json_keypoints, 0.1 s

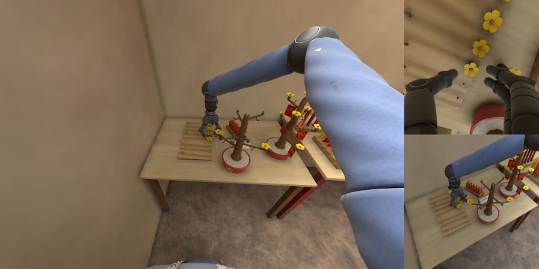R 877 -15 73, 0 0 -100, 32 -95 1, 59, tips 0 -42 177, 15 40 178, -15 40 178. Base. Head 3 41. Camera 142 2 719, 75 4 -66, 5 -100 0
{"arm": {"points": [876.8, -14.0, 193.5, 864.4, 22.9, 73.3, 889.9, -52.0, 73.7], "thumb": [0.0, -41.5, 176.5], "index": [15.2, 40.2, 178.0], "middle": [-15.2, 40.0, 178.1]}, "base": [0.0, 0.0, 0.000], "head": [0.053, 0.717]}

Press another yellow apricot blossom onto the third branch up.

{"arm": {"points": [875.4, -12.7, 182.3, 866.3, 14.4, 62.2, 885.2, -40.9, 62.4], "thumb": [0.0, -29.5, 176.5], "index": [15.2, 28.2, 178.0], "middle": [-15.2, 28.0, 178.1]}, "base": [0.0, -0.1, 0.000]}
